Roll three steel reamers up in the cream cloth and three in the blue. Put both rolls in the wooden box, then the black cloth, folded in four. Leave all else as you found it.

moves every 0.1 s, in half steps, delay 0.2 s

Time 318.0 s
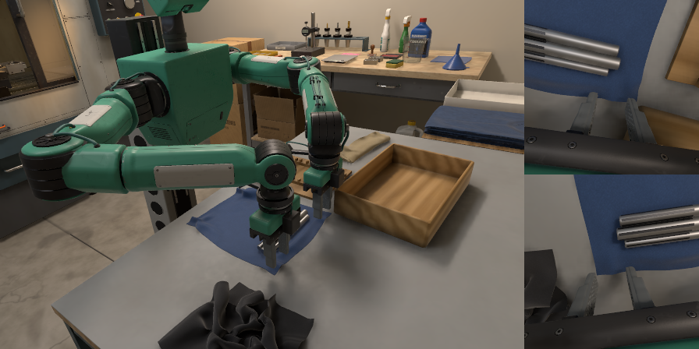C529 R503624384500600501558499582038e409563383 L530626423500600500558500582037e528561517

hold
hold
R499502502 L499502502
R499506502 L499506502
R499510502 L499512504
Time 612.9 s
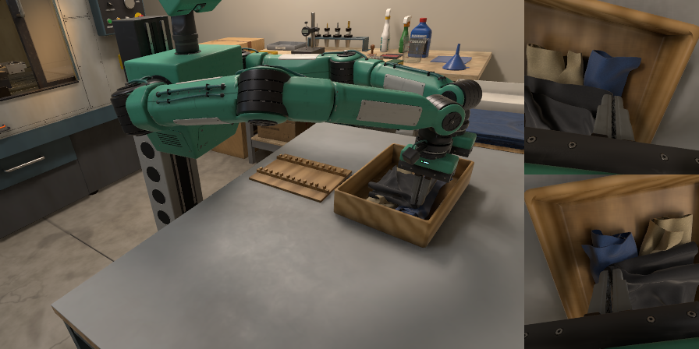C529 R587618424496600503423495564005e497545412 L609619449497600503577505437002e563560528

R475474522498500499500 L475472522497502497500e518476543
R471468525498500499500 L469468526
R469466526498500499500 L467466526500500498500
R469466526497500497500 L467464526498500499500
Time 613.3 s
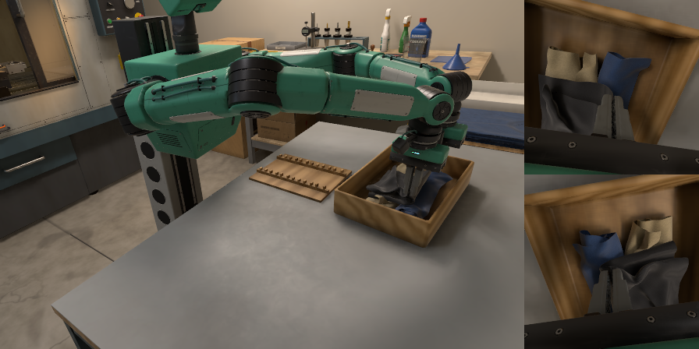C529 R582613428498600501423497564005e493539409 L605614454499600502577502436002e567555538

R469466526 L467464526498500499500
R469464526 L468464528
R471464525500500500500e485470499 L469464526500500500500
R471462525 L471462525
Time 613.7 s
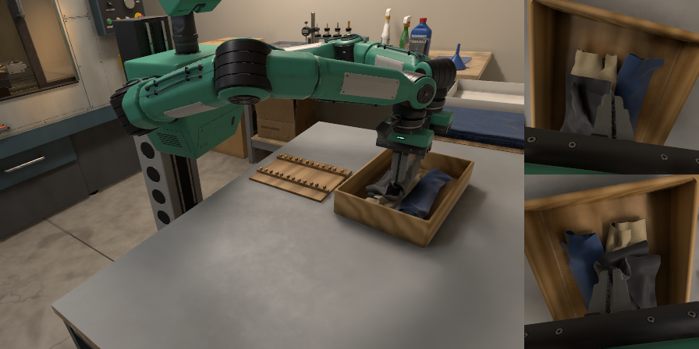C529 R576606434499600500423500564005e488532406 L598607459500600500577500436002e570551548

R471462525 L471462523
R473462523 L471462523
R474462521 L472462521
R476462520 L476462520e498478519
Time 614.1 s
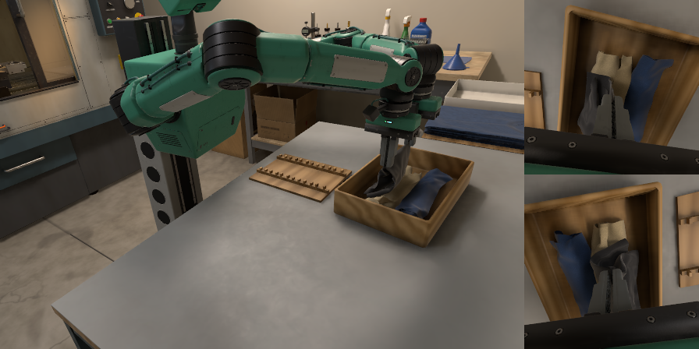C529 R570597439500600500423500564005e484525406 L592598465500600500577500436002e571546555

R477460518 L477460518
R479460517 L479458517
R481460515 L481460517
R483460514 L483460514
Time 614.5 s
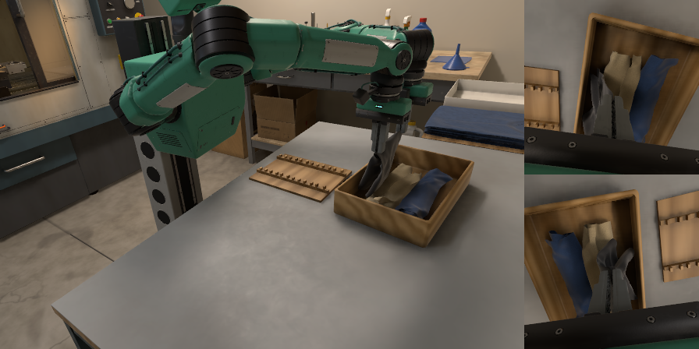C529 R565589443500600500423500564005e481519406 L588590468500600500577500436002e570542560

R484460512 L484460512
R488462509 L486462510
R490470509 L490468509
R493478506 L493478506
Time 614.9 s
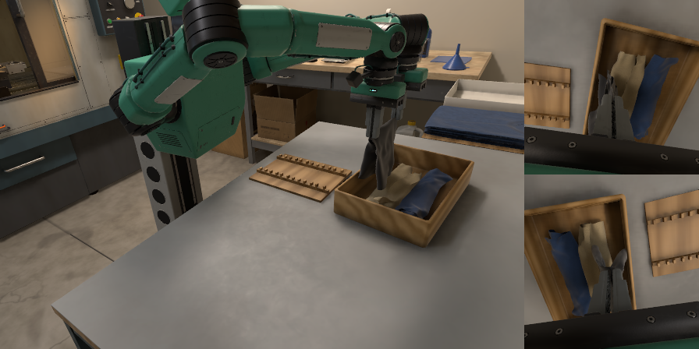C529 R563582445499600500423500564005e478515406 L585583470500600500577500436002e570538562

R495486503 L495486503e496490499
L496492501
hold
hold
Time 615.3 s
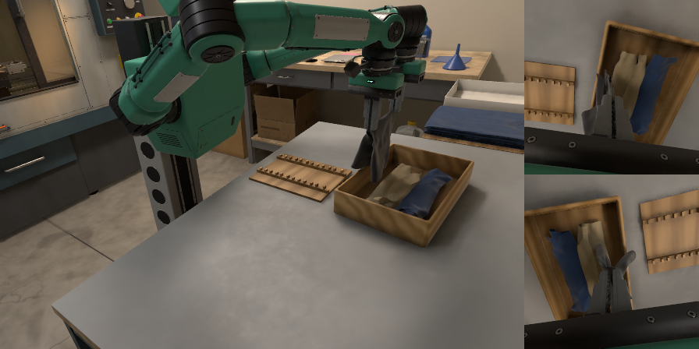C529 R562579446499600500423500564005e477514407 L584580471500600500577500436002e569536563

R498498500
hold
hold
hold
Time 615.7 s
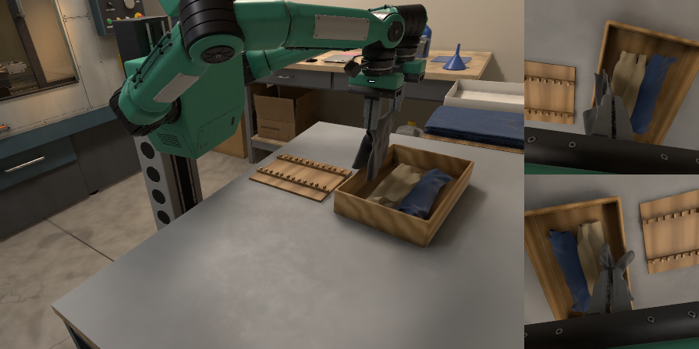C529 R562579446499600500423500564005e477514407 L584580471500600501577500436002e569536562

hold
hold
hold
hold
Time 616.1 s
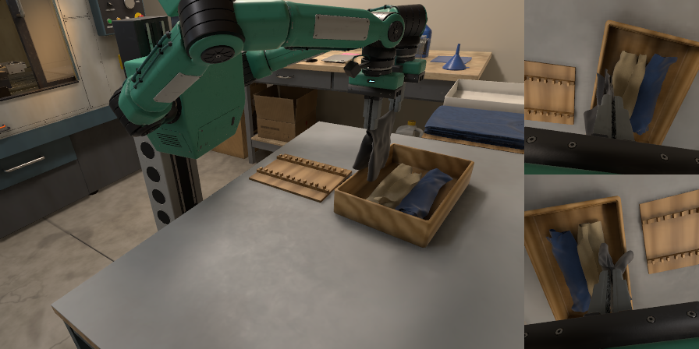C529 R562579446499600500423500564005e477514407 L584580471500600501577500436002e569536562

hold
hold
hold
hold
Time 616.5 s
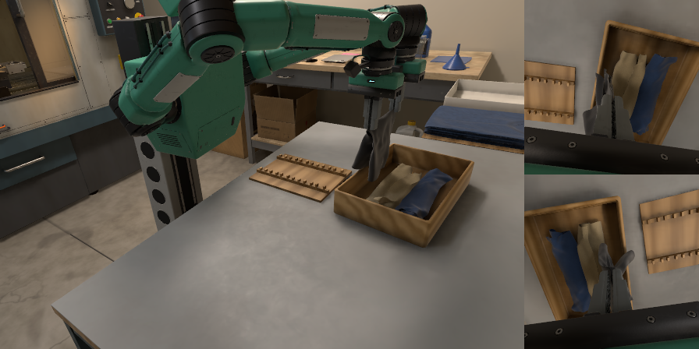C529 R562579446499600500423500564005e477514407 L584580471500600501577500436002e569536562

hold
hold
hold
hold
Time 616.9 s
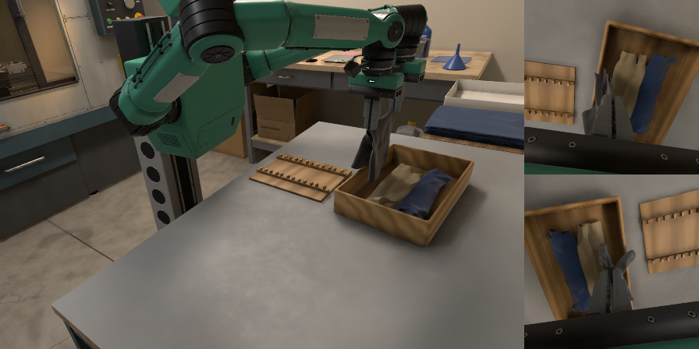C529 R562579446499600500423500564005e477514407 L584580471500600501577500436002e569536562

hold
hold
R498498500
R503498495 L503498497
R510500489 L510500491
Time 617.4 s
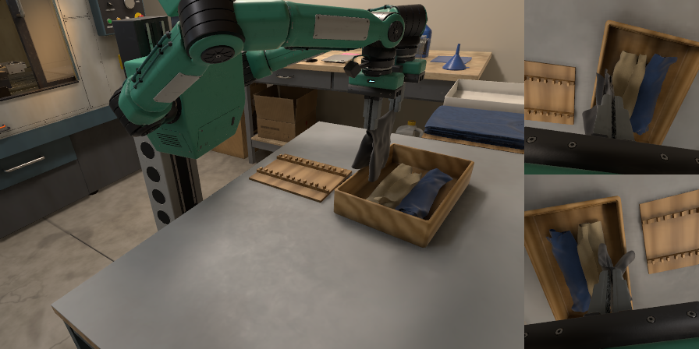C529 R562579446499600500423500564005e477514407 L584580471500600501577500436002e569536562

R520504481 L520504481
R528506473 L528506473
R537508466 L535508467
R539510464 L539508466
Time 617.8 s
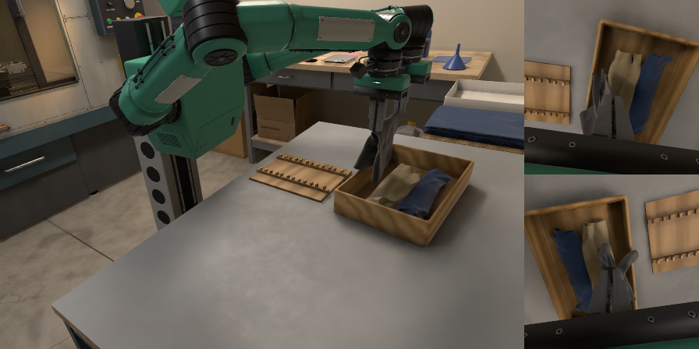C529 R566580442499600500423499564005e480516407 L589581467500600501577501436002e569537558

R535516467 L536514469
R528520473 L528520473
R519526483 L520526481e495514470
R510530489 L512532491e498514484
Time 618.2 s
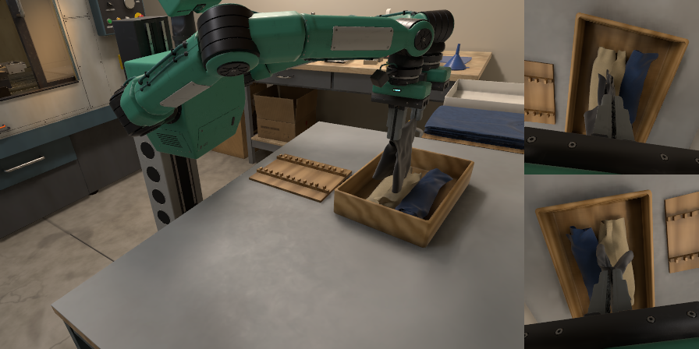C529 R575584435499600500423499564005e485521409 L597585460500600501577501436002e568540548

R500534498 L500534500
R493536504 L493536506
R488536511 L488536511
R483536514 L485536514
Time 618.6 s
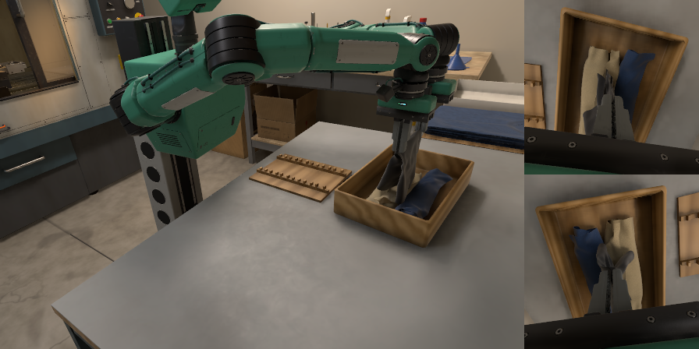C529 R575592434499600500423500564005e486525408 L598593460500600501577500436002e568543548

R479536517 L481536517
R477534518 L479532517
R476532518 L478530520
R476528518 L476530520e507512519
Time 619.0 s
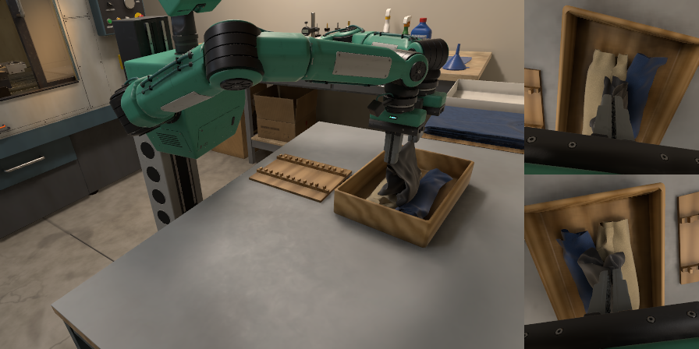C529 R572599437499600500423500564005e485526406 L594600462500600500577500436002e570547553

R476522520 L476526520e505508521
R474520521 L476518520
R474514521 L476514522
R474510521e496494501 L475510522
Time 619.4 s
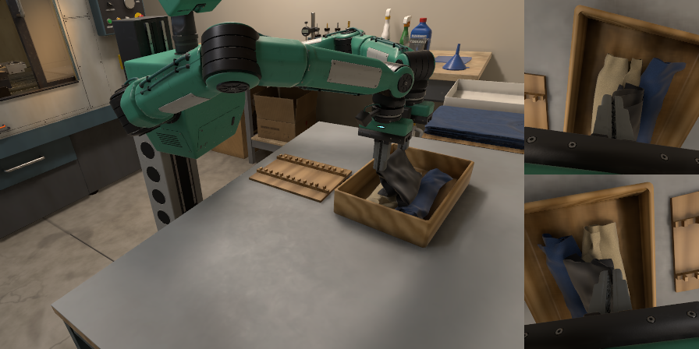C529 R567605441499600500423500564005e484527404 L590606467500600500577500436002e572549558

R474502521 L474502521
R474498521 L474496521
R474494521 L474494521
R476492520 L476492520
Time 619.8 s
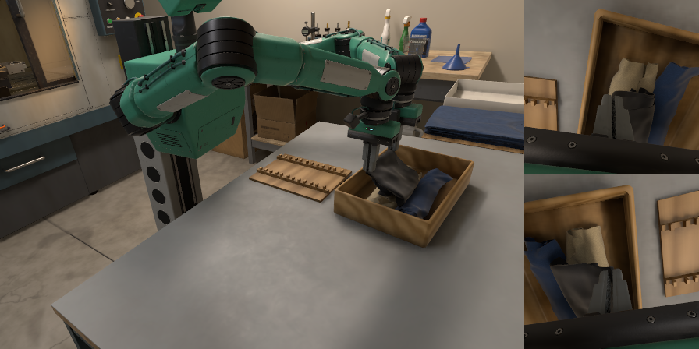C529 R562606446499600500423500564005e482524404 L584607471500600500577500436002e573549564

R476488520 L476488520
R474484521 L476484520e500490516
R476480520 L476480520e498486519
R476478518 L476478520
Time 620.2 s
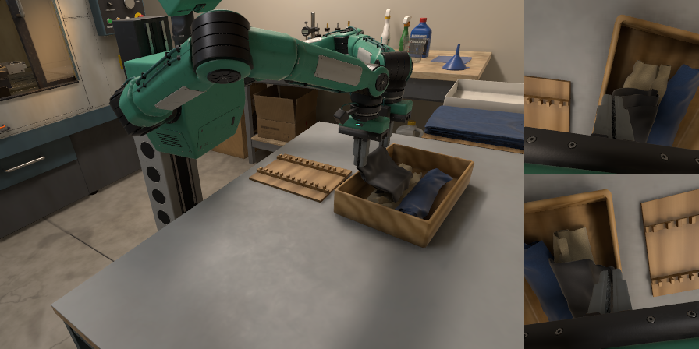C529 R557604450499600500423500564005e480521404 L580605475500600500577500436002e573548568

R476476518 L476476520
R476472520 L476472520
R478466520 L476468520
R478464520 L478462520
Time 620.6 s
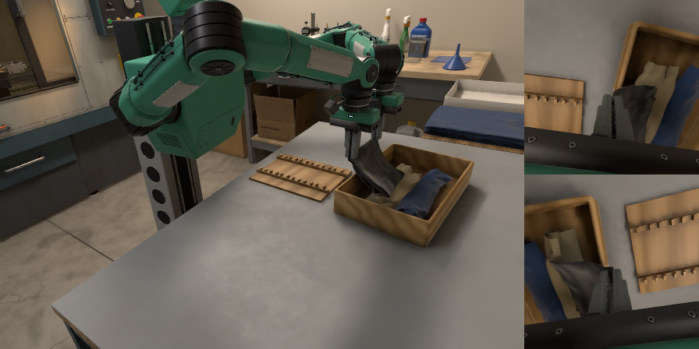C529 R552598455499600500423500564005e478517404 L574599480500600500577500436002e572545573

R477458518 L477458518
R477456518 L477456518
R479456515 L479456515e495476512
R483456514 L483456514
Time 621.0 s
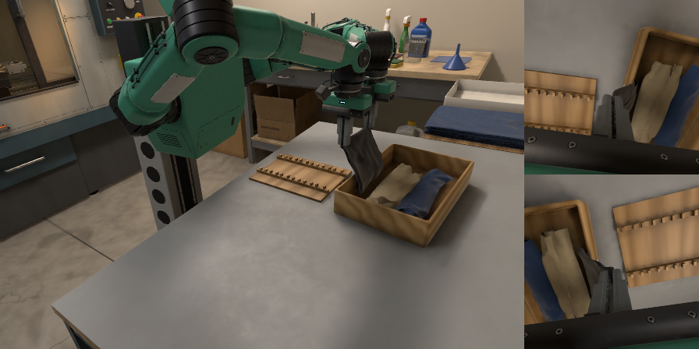C529 R547590458499600499423500564005e474513405 L570591484500600500577500436002e571541576

R486460511 L484460512500500500500
R489468507 L490468509
R493478504 L493478504
R496486501 L494486501
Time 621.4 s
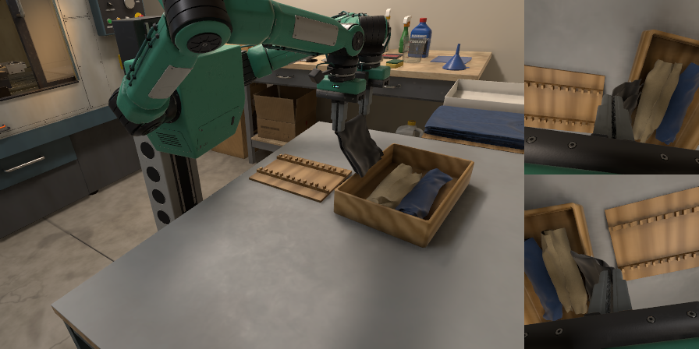C529 R545583460499600499423500564005e472509406 L568584486500600500577500436002e570537579

R498492500 L496492501
hold
hold
hold
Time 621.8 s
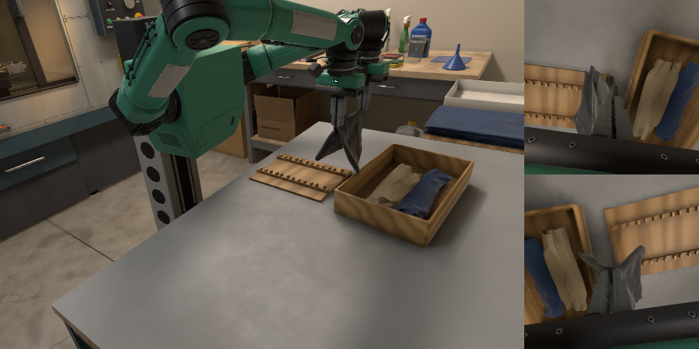C529 R545581461499600500423500564005e471508406 L567582486500600500577500436002e570536579

hold
hold
hold
hold
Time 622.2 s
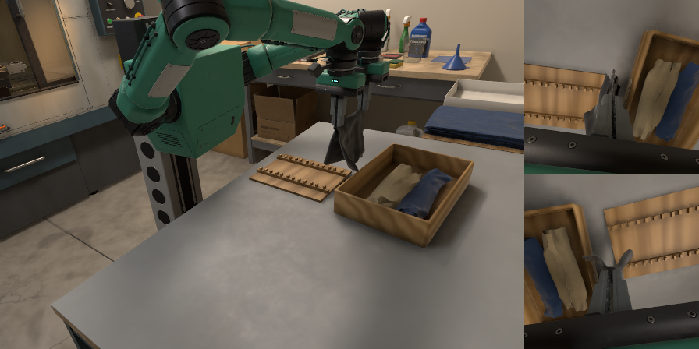C529 R545581461499600500423500564005e471508406 L567582486500600500577500436002e570536579

hold
hold
hold
hold
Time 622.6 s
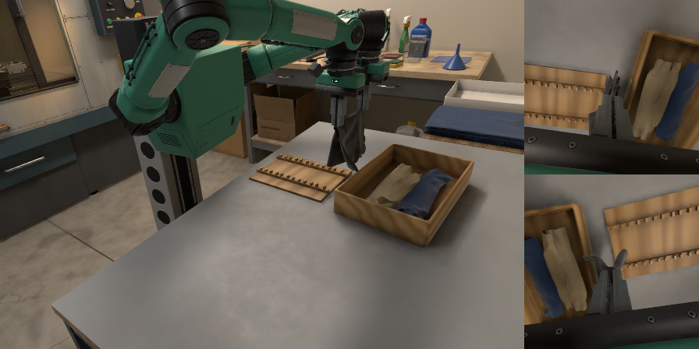C529 R545581461499600500423500564005e471508406 L567582486500600500577500436002e570536579

hold
hold
hold
hold
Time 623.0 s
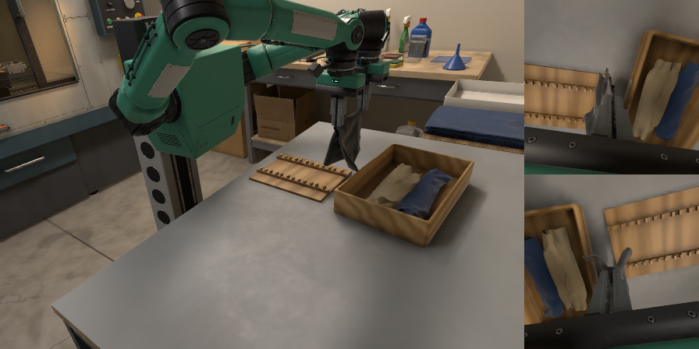C529 R545581461499600500423500564005e471508406 L567582486500600500577500436002e570536579

hold
hold
hold
hold
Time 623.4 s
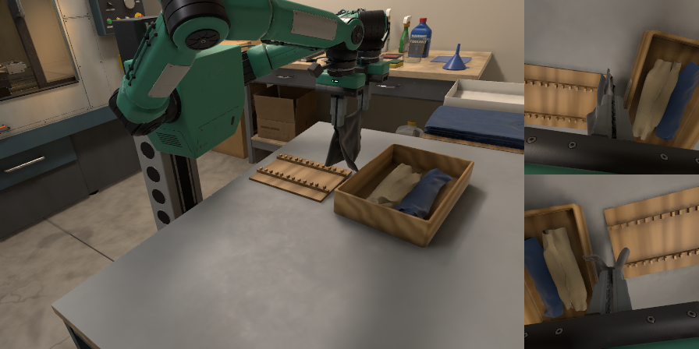C529 R545581461499600500423500564005e471508406 L567582486500600500577500436002e570536579

hold
hold
R496498501
R495500503 L495498503
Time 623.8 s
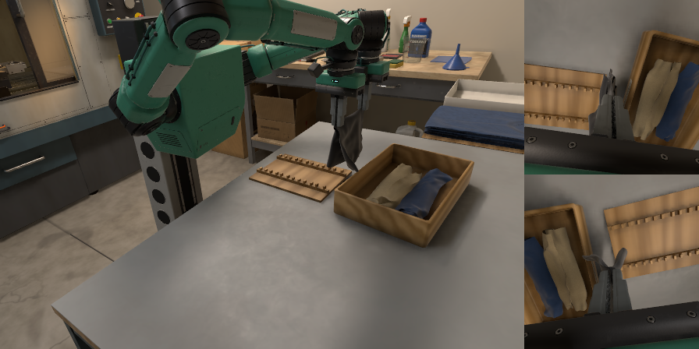C529 R545581461499600500423500564005e471508406 L567582486500600500577500436002e570536579

R491500506 L491500506
R486502510 L486502510
R480502513 L482504512
R482506512 L483504514
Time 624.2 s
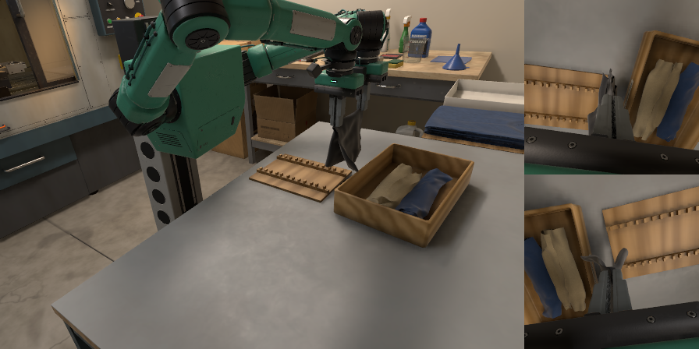C529 R544582462499600500423500564005e471507406 L566583487500600500577500436002e570536580

R486508511 L486506511
R491512506 L491512506
R496512501 L496514501
R498510499 L498510500
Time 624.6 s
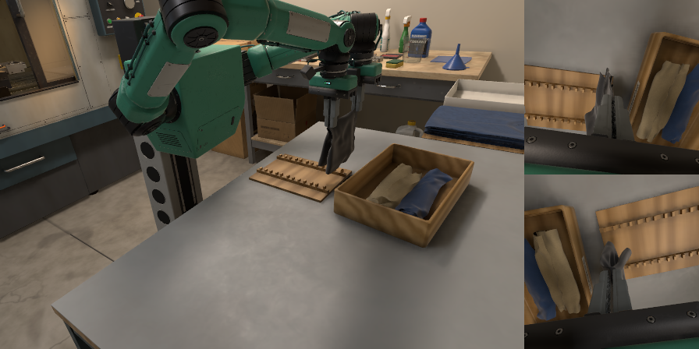C529 R541584464499600499423500564005e471507406 L563585489500600500577500436002e570537582

R498506500 L498506500
hold
hold
R498498499
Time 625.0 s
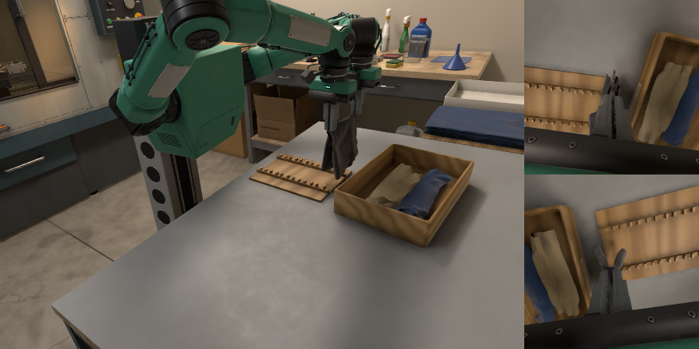C529 R541585464499600500423500564005e472508406 L563586489500600500577500436002e571538582

hold
hold
hold
hold
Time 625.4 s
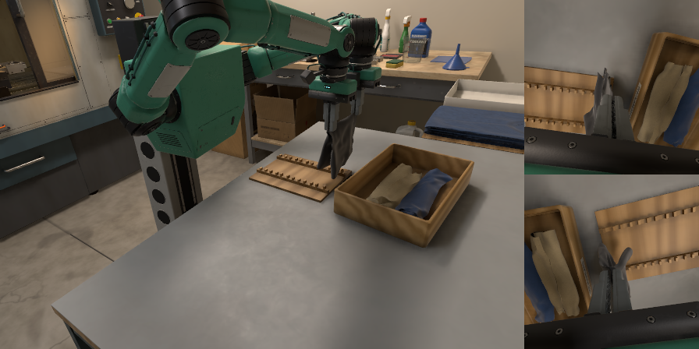C529 R541585464499600500423500564005e471508406 L563586489500600500577500436002e571538582

hold
hold
hold
hold
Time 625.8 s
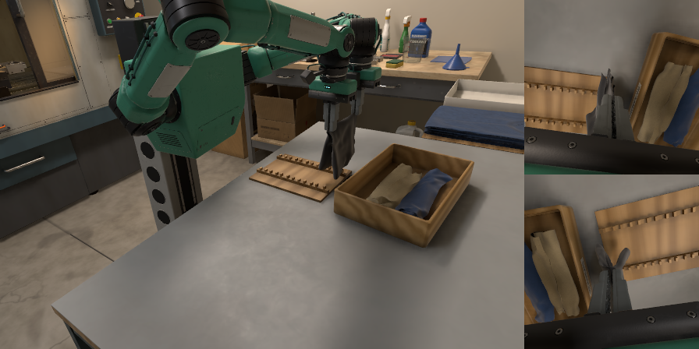C529 R541585464499600500423500564005e471508406 L563586489500600500577500436002e571538582

hold
hold
hold
hold
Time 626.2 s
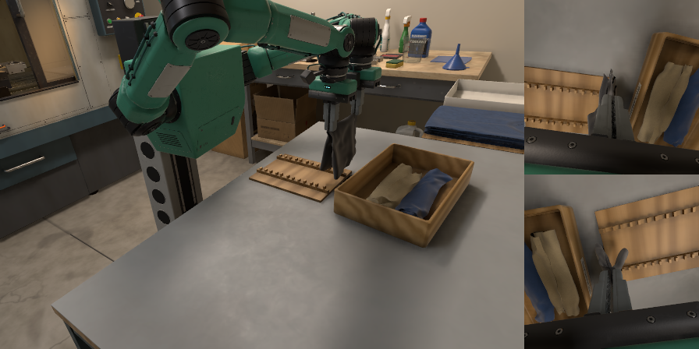C529 R541585464499600500423500564005e471508406 L563586489500600500577500436002e571538582

hold
hold
hold
hold
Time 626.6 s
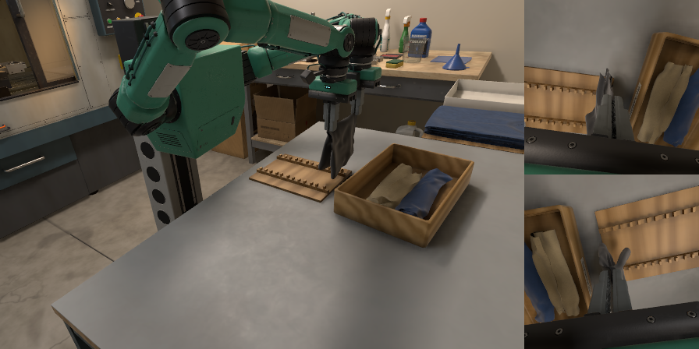C529 R541585464499600500423500564005e471508406 L563586489500600500577500436002e571538582

hold
hold
hold
hold
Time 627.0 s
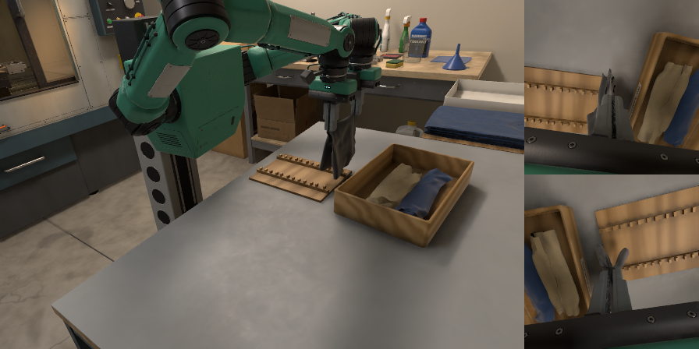C529 R541585464499600500423500564005e471508406 L563586489500600500577500436002e571538582

hold
hold
hold
hold
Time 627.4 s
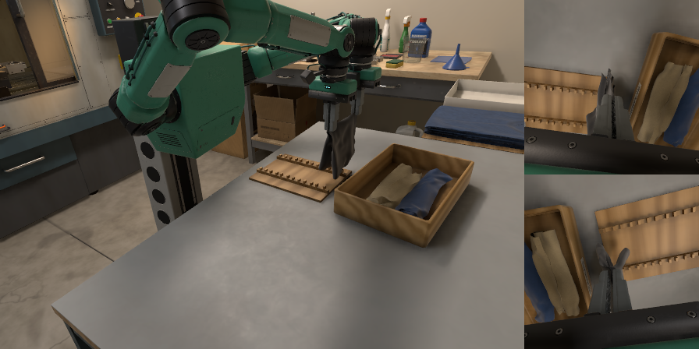C529 R541585464499600500423500564005e471508406 L563586489500600500577500436002e571538582

hold
hold
hold
hold
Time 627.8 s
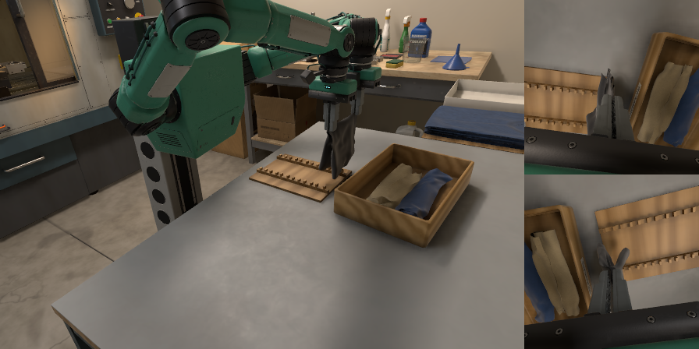C529 R541585464499600500423500564005e471508406 L563586489500600500577500436002e571538582

hold
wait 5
R500500498 L501500498
R505504495 L505502495
R512508489 L511508487e501502487
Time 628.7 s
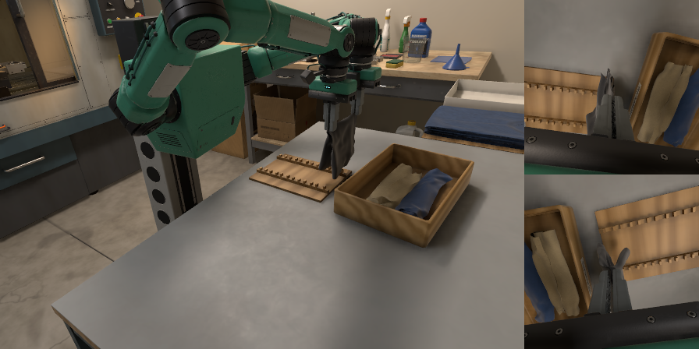C529 R541585464499600500423500564005e472508406 L564586489500600500577500436002e571538582

R516512482 L518512481e502502481
R523514476 L525512478
R528514473 L529514475
R532514470 L532514472
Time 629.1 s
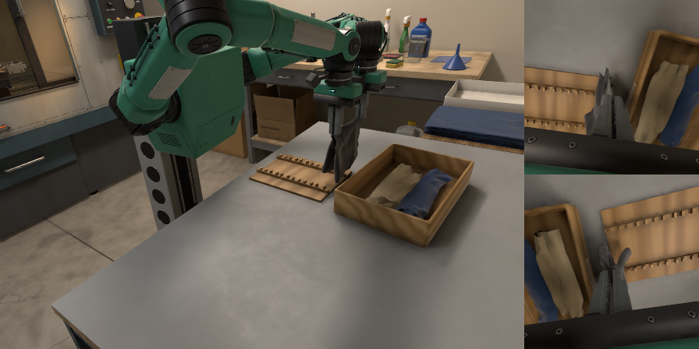C529 R545588460499600500423499564005e473511405 L568589486500600500577500436002e571539578

R534514469 L534512469
R535512467 L535512467
R535510467500500498500 L537510466
R535512467 L535510467e499508461
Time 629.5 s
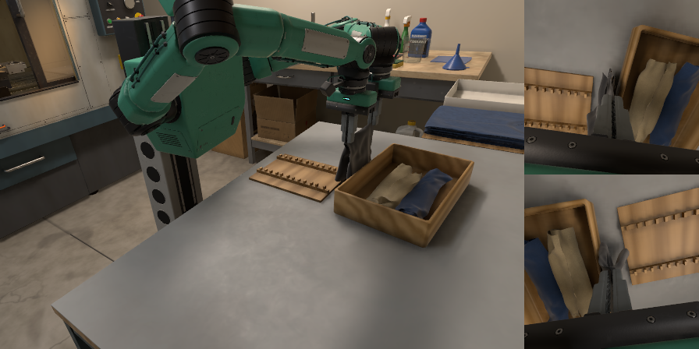C529 R553591453499600500423499564005e476515404 L576592479500600500577501436002e572542572

R535510467 L536510469e498504464
R534510469 L534508469
R534510469 L534510469
R532512470 L532512472
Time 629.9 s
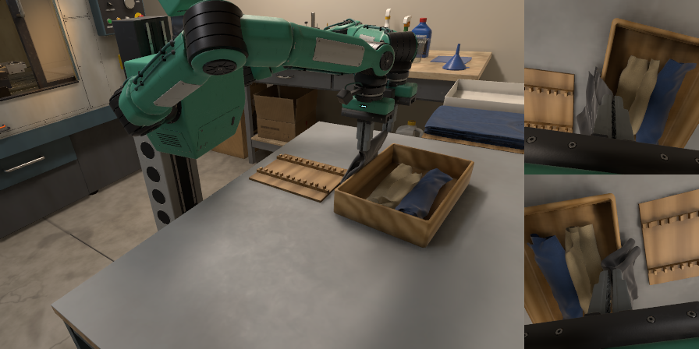C529 R561594446499600500423500564005e480519404 L584595472500600500577501436002e571543564

R532512470 L532512472
R528514473 L530514472
R527518473 L529516475
R527520475 L527518477
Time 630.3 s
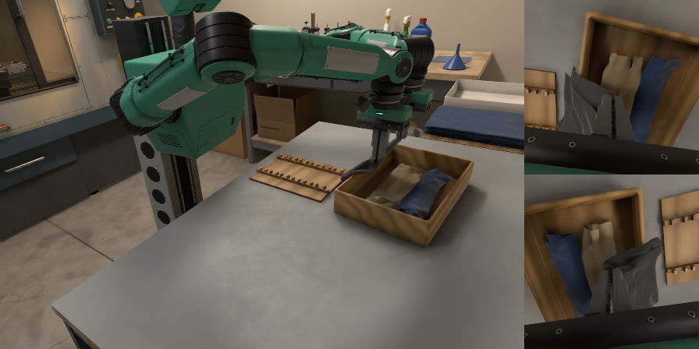C529 R569598439499600500423499564005e483524405 L592599465500600500577500436002e571546556

R527520475 L527520477
R525522476 L527524477e493516461
R525526476 L525524478e491516463
R524528478 L524526478e491518461
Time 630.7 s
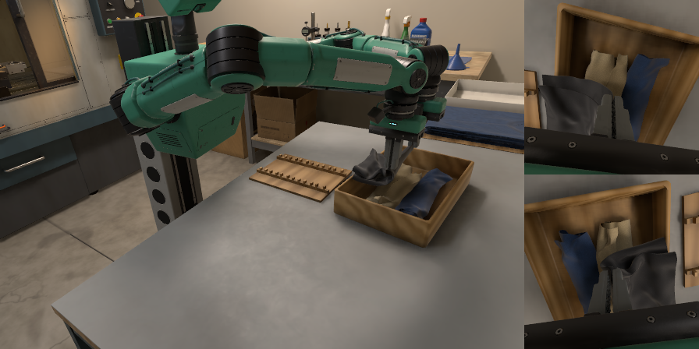C529 R575602434499600500423500564005e487529406 L598603460500600500577500436002e570549549

R524528478 L524530478
R524528478 L524530478
R524530478 L524528480
R522528480500500502500 L523526482502500500500
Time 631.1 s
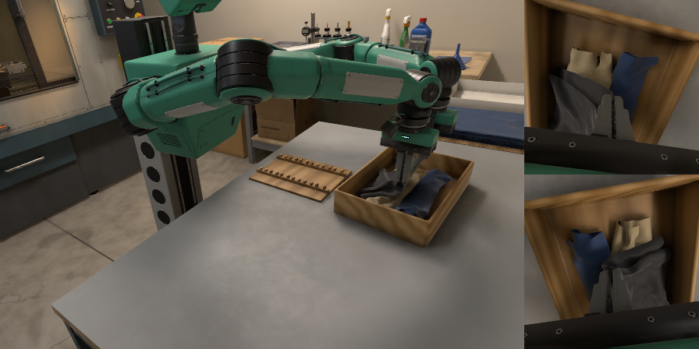C529 R582609429500600500423499564005e491535408 L604610454500600500577500436002e568553542

R520524481 L521524483502500501500
R517520484500500502500 L517522486502500501500
R513518487500500502500 L514518489502500501500
R508512490500500502500 L510510491
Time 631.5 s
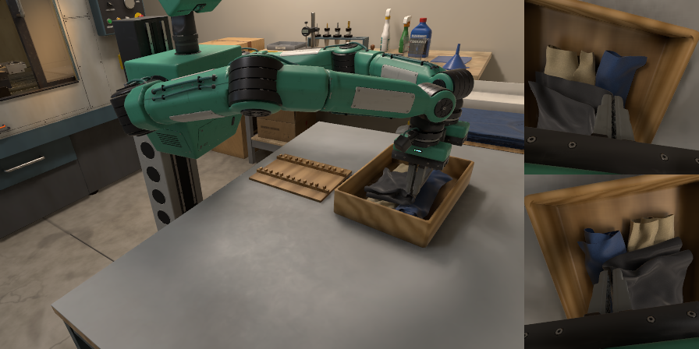C529 R586614425498600501423498564005e495542410 L608615451498600502577502436002e565557533

R503506495 L505506495
R500500498500500500500
hold
R498498500
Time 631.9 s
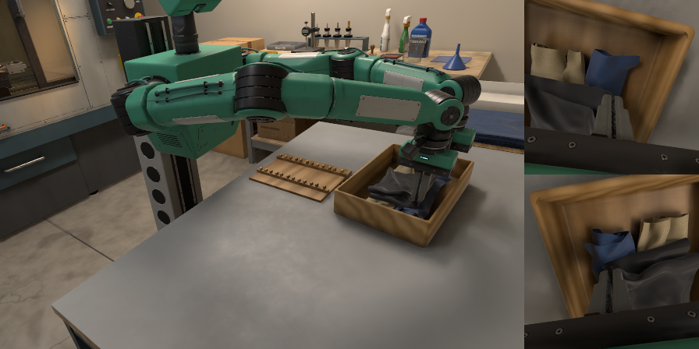C529 R587616424497600502423497564005e497544412 L610617449498600502577503436002e563559529

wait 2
R498500500 L499500502
R500504498 L500504500
R501508496 L502508500
R503512495500500500510 L503510497500500500510
R503512495500500500503 L503510497500500500506
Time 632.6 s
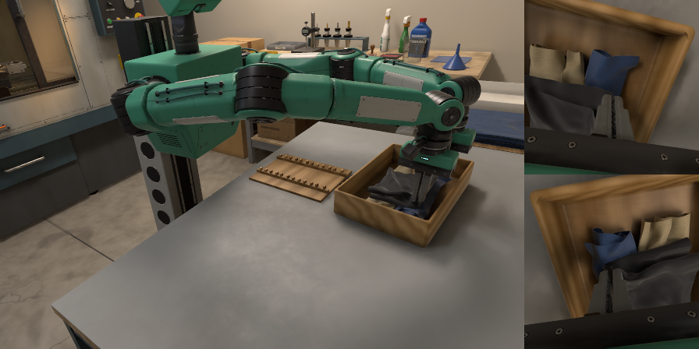C529 R588618423497600502423496564005e497546412 L610619449498600502577503436002e562560528

R503506497 L503508497500500500509
R501500498500500500506 L501502498
R501498498500500500516 L500498498500500500512
R501496498 L500496500
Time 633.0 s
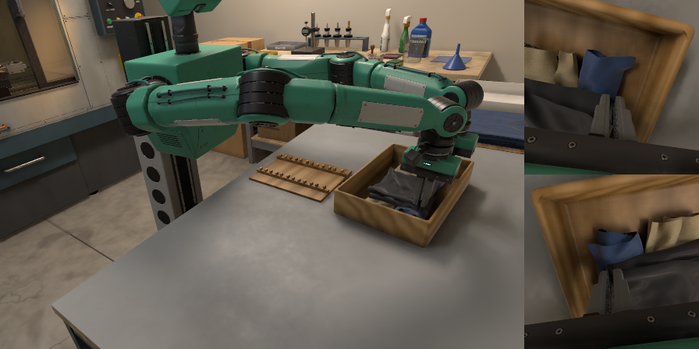C529 R589620422497600502423496564006e498548413 L612621448498600502577503437015e561562524

R504494499 L501494498
R504490499498500499500 L501488498
R501484498 L500482498500502498500
R500476498 L499476502
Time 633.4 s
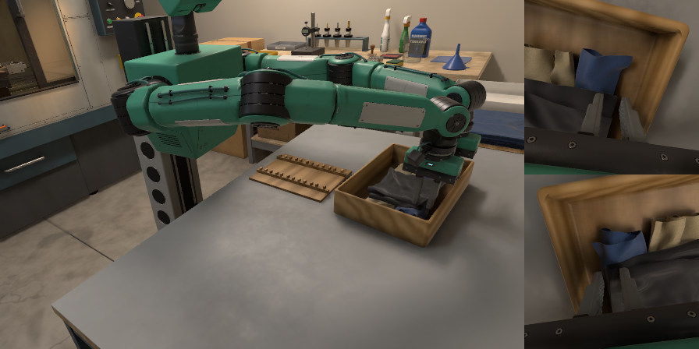C529 R590619422497600502423497564022e499548414 L613619446497600502577504437022e559562521

R500470500500500498503 L497472503497500497503
R497464503497500497500 L497466505
R493462504 L496462507
R489464507 L490464509498500499500
